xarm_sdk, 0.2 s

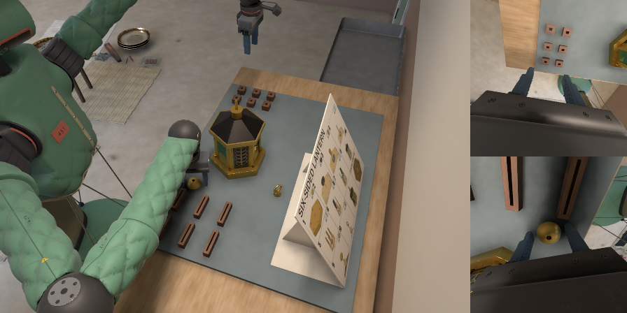R 565 -142 26, 0 0 -100, -100 -5 0, 62. L 748 298 233, 0 0 -100, -39 -92 0, 56. Base. Camera 739 -818 918, -4 66 -75, 100 2 -3
right.set_servo_cartesian([565.4, -142.0, 26.3, -180.0, 0.1, -87.0])
right.set_gripper_position(480)
left.set_servo_cartesian([748.2, 297.6, 233.5, 179.9, 0.0, -23.1])
left.set_gripper_position(432)
base.move(0.0, 0.0, 0.0)

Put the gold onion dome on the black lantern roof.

right.set_servo_cartesian([565.3, -141.9, 26.3, -180.0, 0.1, -87.0])
right.set_gripper_position(155)
left.set_servo_cartesian([748.4, 297.5, 233.3, 179.8, 0.0, -23.1])
base.move(0.0, -0.1, 0.0)
